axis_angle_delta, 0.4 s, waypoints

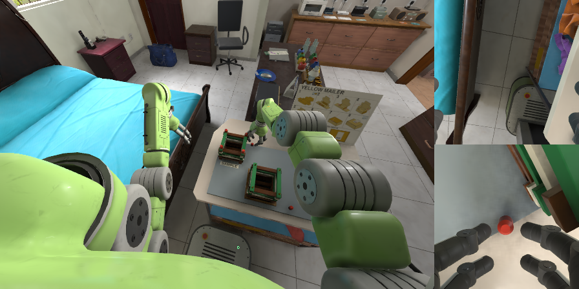R 669 -52 41, 0 0 -100, 48 88 0, 28, tips 18 -22 147, 18 22 146, -18 22 147, -18 -22 146. L 471 348 170, 0 0 -100, 18 -98 0, 126, tips 18 74 147, 18 -74 147, -18 -74 147, -18 74 147. Base. Camera 105 21 737, 56 16 -82, 27 -96 0

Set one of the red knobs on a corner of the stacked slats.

right position: -0.1 -0.1 -0.1; rotation: -0.29 0.94 0.15 0.2; gripper: 2.8; index: 0.0 -0.1 0.0; middle: 0.0 0.0 0.0; ring: 0.0 0.0 0.0
left position: 0.0 0.0 -0.6
